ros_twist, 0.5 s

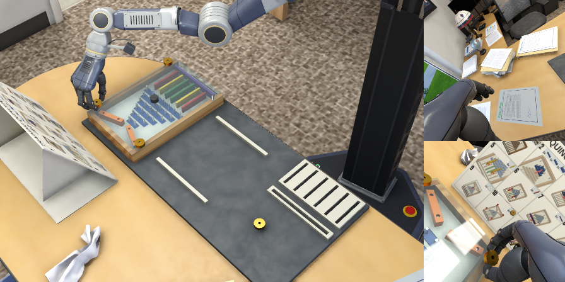R 478 -656 72, 0 0 -100, 100 5 0, 23, tips 15 27 124, 24 63 126, 6 66 125, -10 40 66, -21 39 59. L 371 333 413, 0 0 -100, -100 0 0, 96, tips 15 12 123, 21 -106 124, 4 -106 125, -13 -107 122, -28 -104 102. Base. Camera 1179 297 1189, -52 -40 -76, -58 82 -4

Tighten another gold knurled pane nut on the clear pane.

right_twist: {linear: {x: 0.002, y: 0.000, z: -0.002}, angular: {x: 0.00, y: 0.00, z: -1.00}}
right_gripper: {position: 0.005}
right_thumb: {thumb_x: 0.001, thumb_y: 0.018, thumb_z: -0.005}
right_index: {index_x: -0.002, index_y: -0.011, index_z: -0.003}
right_middle: {middle_x: 0.001, middle_y: -0.009, middle_z: -0.003}
right_ring: {ring_x: 0.002, ring_y: 0.000, ring_z: -0.012}
right_little: {little_x: 0.001, little_y: 0.001, little_z: -0.009}
left_twist: {linear: {x: 0.000, y: 0.000, z: 0.000}, angular: {x: 0.00, y: 0.00, z: 0.00}}
left_gripper: {position: 0.096}
left_thumb: {thumb_x: 0.000, thumb_y: 0.000, thumb_z: 0.000}
left_index: {index_x: 0.000, index_y: 0.000, index_z: 0.000}
left_middle: {middle_x: 0.000, middle_y: 0.000, middle_z: 0.000}
left_ring: {ring_x: 0.000, ring_y: 0.000, ring_z: 0.000}
left_little: {little_x: 0.000, little_y: 0.000, little_z: 0.000}
cmd_vel: {linear: {x: 0.000, y: 0.000}, angular: {z: 0.000}}
